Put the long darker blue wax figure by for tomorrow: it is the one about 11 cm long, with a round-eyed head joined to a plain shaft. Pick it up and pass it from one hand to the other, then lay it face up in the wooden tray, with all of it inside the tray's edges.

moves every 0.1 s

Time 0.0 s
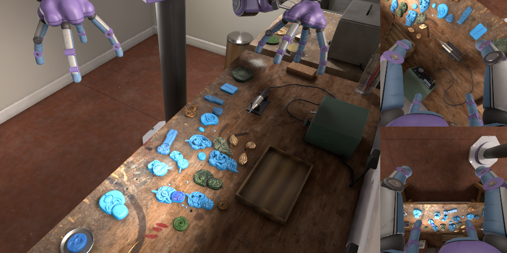C544 R419601430500600500598500520195t500390679i609500679m500609679r391500679 L580619457475592468422501562195t500610679i610500679m500390679r390500679

Rt500501500i498500500m500498500r502500500
Rt500504501i493500502m500493502r507500502
Rt500523507i485500504m500485504r515500504
Rt500524507i485500504m500485504r515500504
Rt500524506i485500504m500485504r515500504
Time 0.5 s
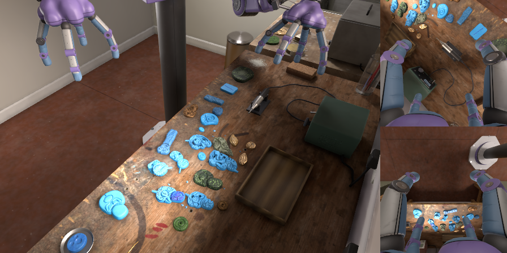C544 R419601430500600500598500520164t500412685i595500683m500595683r405500683 L580619457475592468422501562195t500610679i610500679m500390679r390500679

Rt500527503i484500503m500484503r516500503
Rt500531499i484500502m500484502r516500502
Rt500531497i484500502m500484502r516500502
Rt500530494i484500501m500484501r516500501
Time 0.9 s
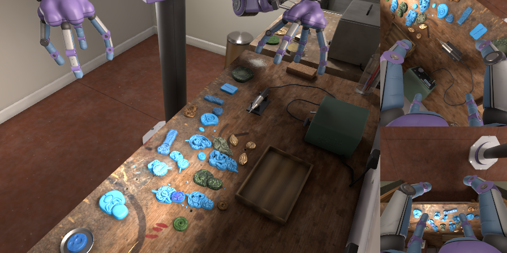C544 R419601430500600500598500520110t500448685i577500686m500577686r423500686 L580619457475592468422501562195t500610679i610500679m500390679r390500679

Rt500529491i484500500m500484500r516500500
Rt500528489i484500500m500484500r516500500
Rt500527486i485500499m500485499r515500499
Rt500522488i485500498m500485498r515500498
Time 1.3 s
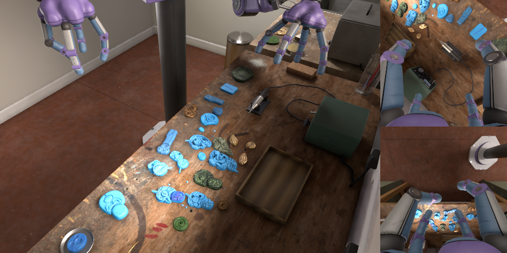C544 R419601430500600500598500520055t500483671i558500685m500558685r442500685 L580619457475592468422501562195t500610679i610500679m500390679r390500679

Rt500518491i485500498m500485498r515500498
Rt500515492i485500497m500485497r515500497 Lt500502498i499500499m500501499r501500499
Rt500514492i485500497m500485497r515500497 Lt500484505i485500505m500515505r515500505
Rt500516486i486500496m500486496r515500496 Lt500477507i485500504m500515504r515500504
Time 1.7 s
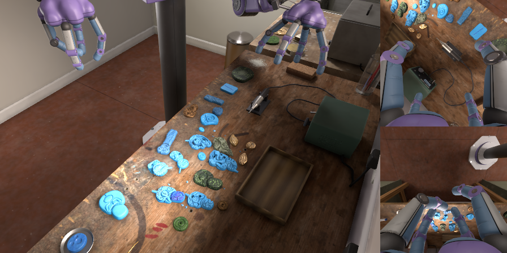C544 R419601430500600500598500520018t500503660i541500682m500541682r459500682 L580619457475592468422501562187t500603681i603500681m500397681r397500681

Rt500517482i487500496m500487496r514500495 Lt500477507i485500504m500515504r515500504
Rt500516485r514500495 Lt500476504i484500503m500516503r516500503
Rt500515483i495500499m500495499r514500494 Lt500471501i484500503m500516503r516500503
Rt500513483r513500494 Lt500469498i484500502m500516502r516500502
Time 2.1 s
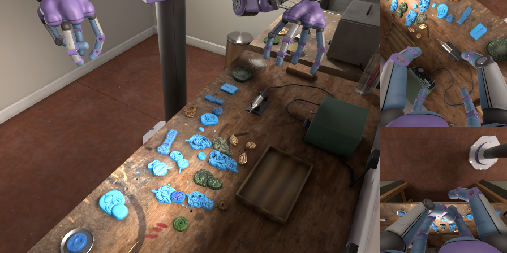C544 R419601430500600500598500520000t500524640i530500679m500530679r476500676 L580619457475592468422501562133t500568686i584500685m500416685r416500685

Rt500512482r513500493 Lt500469495i484500501m500516501r516500501
Rt500508485r513500493 Lt500470493i484500501m500516501r516500501
Rr512500492 Lt500471490i484500500m500516500r516500500
Rt500502496r512500492 Lt500473487i485500499m500515499r515500499
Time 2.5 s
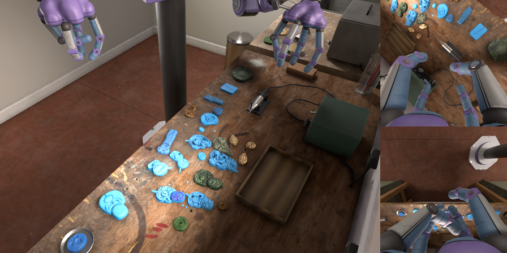C544 R419601430500600500598500520000t500534622i530500679m500530679r491500667 L580619457475592468422501562076t500530677i565500686m500435686r435500686

Rr511500491 Lt500477489i485500499m500515499r515500499
Rr511500491 Lt500482492i485500498m500515498r515500498
Rr511500491 Lt500485493i485500497m500515497r515500497
R504503493499499497500t500500499r510500490 L496503496500498503500t500485493i485500497m500515497r515500497
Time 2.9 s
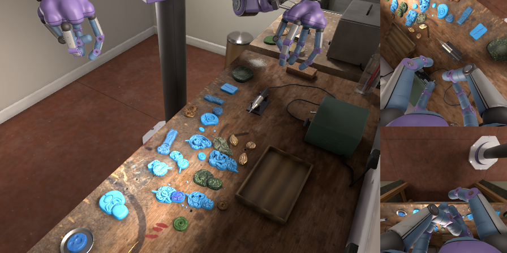C544 R419601430501600500598499520000t500534622i530500679m500530679r504500657 L580619457475591468422500562035t500507666i548500683m500452683r452500683

R510508483497497494500r510500490 L491508490501496507500t500485492i485500496m500514496r514500496
R515514473496495490500r509500490 L486513484502494511500t500484487i486500496m500512497r512500497
R518518467496494487500r509500489 L482515480502492514500t500483483i486500495m500512497r512500497
R520522463495494485500t500500501r508500489 L479517479501491516500t500484485i486500495
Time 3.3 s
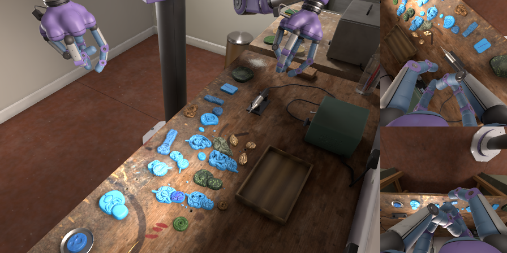C544 R426607418516599496595486527000t500535621i530500679m500530679r515500645 L573624450463587468417485554000t500486650i531500678m500467679r467500679

R521526461494495485500r508500489 L478519478501490517500t500485483i486500494m500505499r505500499
R522528462493495485500r507500489 L478519477502490517500t500486483i487500494
R522529462492495484500r507500489 L477519477502490517500t500487482i487500493
R521528465490495484500r507500488 L478517479501491516500t500491485i488500492
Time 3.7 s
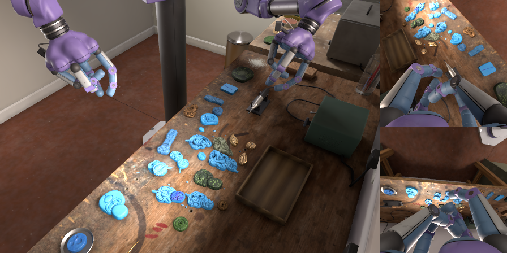C544 R436618403537592490588469536000t500536618i530500679m500530679r517500642 L563632441448578465417463541000t500468629i515500671m500470679r470500679

R520527469489496484500t500499503 L480516481500491515500i488500492
R519524475487497485500t500498503 L483515484500492513500i488500492
R518520480486497486500 L486519488500494511500t500500498i489500491
R516516487486498486500 L491516493500496508500i489500491
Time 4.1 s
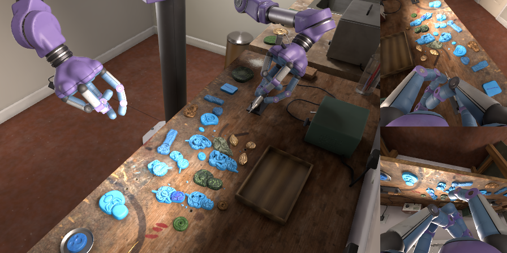C544 R445627392555580477579459546000t500535617i530500679m500530679r518501640 L556639435439568460421449533000t500466622i501500661m500470679r470500679

R514514492486499486500t500499505r507499489 L496508497i490500490
R510512498485501487500r507499488 Li490500490
R507510503485503488500 Lt500500499i491500490
R504510508485505489500 Li491500489
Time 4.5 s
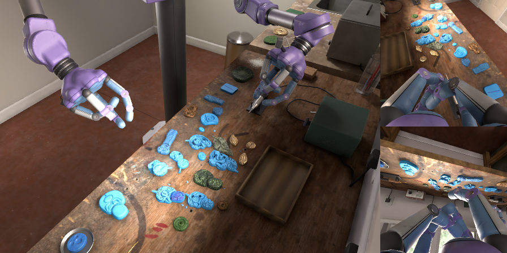C544 R449631391567564462572456553000t500536617i530500679m500530679r518500639 L555639434438567459422447532000t500466621i490500649m500470679r470500679

R501511513484507491500r507500488 Li492500489
R500511515486508494500t500498504 Li492500489
R500511516488509497500t500498504r507499488 Lt500500502i492500489
R500511514490509499500 Li493500488
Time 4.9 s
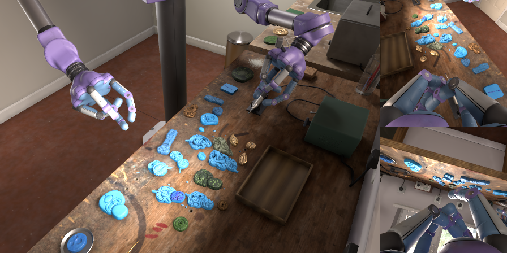C544 R449636396565551443576462552000t500536616i530500679m500530679r518501639 L556639434438567459421447532000t500465619i484500642m500470679r470500679

R501509513493508500500t500498505 Li493500488
R503506509495507500500t500498506 Li493500488
R506503507495508501500
R507502507495509503500 Lt500502503
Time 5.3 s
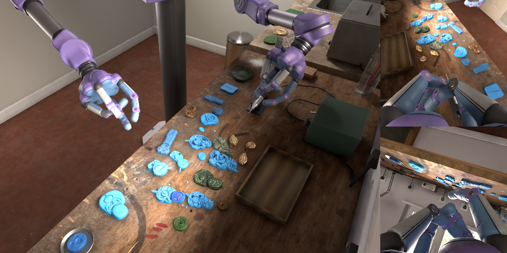C544 R450638400557546432582467546000t500536618i530500679m500530679r519500638 L555639434438567459421447532000t500464617i484499640m500470679r470500679

R509501506495510504500r507500488
R512499505497511505500
R514496505498511506500t500498505 Li493501488
R515494506500509508500t500498504r507499488 Lt500501505
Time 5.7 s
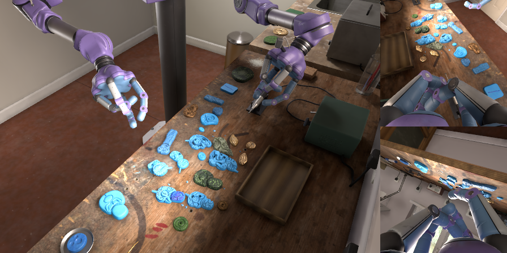C544 R455637402543548423590475535000t500536616i530500679m500530679r518501639 L555639434438567459421447532000t500465617i483499639m500470679r470500679

R516494507503507510500
R518495507506504512500t500498505
R521497506509501514500t500499506 Li493501488
R522499504510499515500
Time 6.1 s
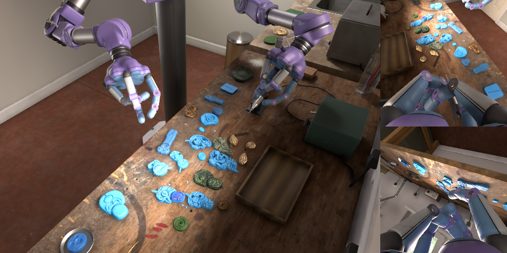C544 R463635405531561427595489530000t500536617i530500679m500530679r519500638 L555639434438567459421447532000t500464616i483499639m500470679r470500679

R522501500510497515500 Li493501488
R520503495511497515500 Lt500502504
R520507491511499515500 Lt500502504
R521510490512500515500t500498505 Lt500502505
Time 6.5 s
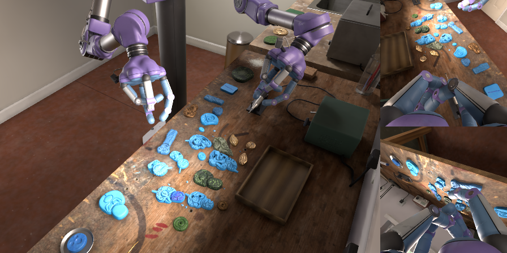C544 R472638403520577439594503534000t500537616i530500679m500530679r519501639 L555639434438567459421447532000t500464616i483499639m500470679r470500679

R523513492512501515500t500498505
R524513494511502515500
R525513497511502515500
R525512500510502515500t500498506 Li493500488
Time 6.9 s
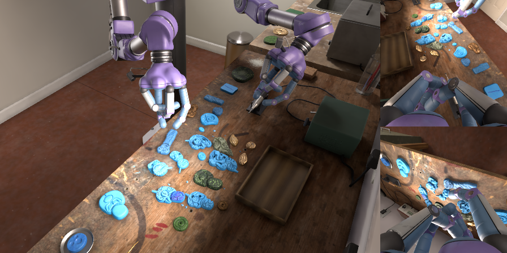C544 R482642402503588452592517536000t500536616i530500679m500530679r519500638 L555639434438567459421447532000t500464616i482500638m500470679r470500679

R523511502509501514500
R518511502507501512500t500498505 Lt500502505i493501488
R510514500505500510500 Lt500502505i493501488
R504514499503500507500
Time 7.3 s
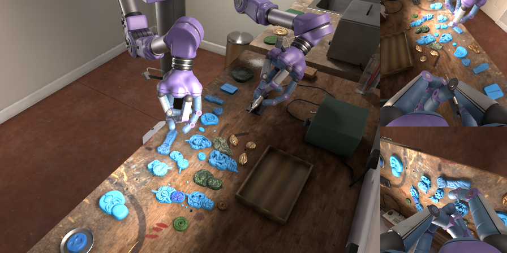C544 R488648403488591461588528538000t500536616i530500679m500530679r519500638 L555639434438567459421447532000t500464616i482499638m500470679r470500679

R501508499t500498505
Rt500498505 Lt500502506
hold
hold
Rt500498506
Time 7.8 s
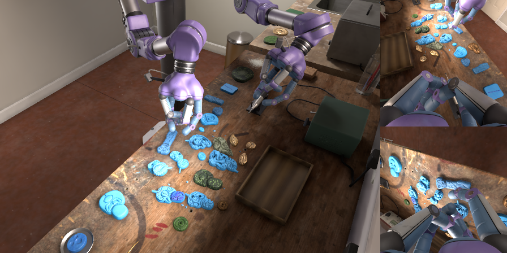C544 R488649403487591461588529538000t500536616i530500679m500530679r519500638 L555639434438567459421447532000t500464617i482500638m500470679r470500679

R499500500
R493502499 Lt500502505
R486505497 Lt500502505
R484507496501500500500
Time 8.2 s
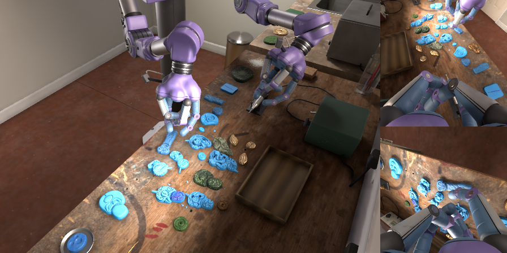C544 R485650402486591461588529537000t500536616i530500679m500530679r519500638 L555639434438567459421447532000t500464615i482500638m500470679r470500679

R486508497t500498505
R488509498500499500500t500498505r506500489 Lt500502506
R491509498
R495509499
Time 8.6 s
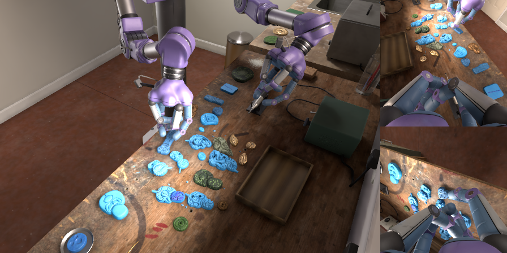C544 R480653401487591462588529538000t500536615i530500679m500530679r519500638 L555639434438567459421447532000t500464616i482500638m500470679r470500679

R499510500t500498506 Lt500501505i493500488
R500510500
R500509500r506500489 Lt500502505i493500488
R500508500
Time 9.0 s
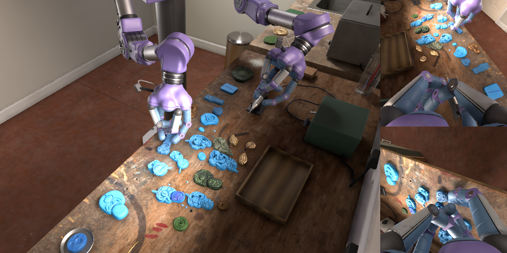C544 R480657401487591461588529538000t500536616i530500679m500530679r519500637 L555639434438567459421447532000t500464616i482499638m500470679r470500679

R500507500
Rt500498506 Lt500502506
R500501500t500498505
Lt500502506
Rt500498506m501501500
Rt500498507i501501500
Ri494501500m501494500
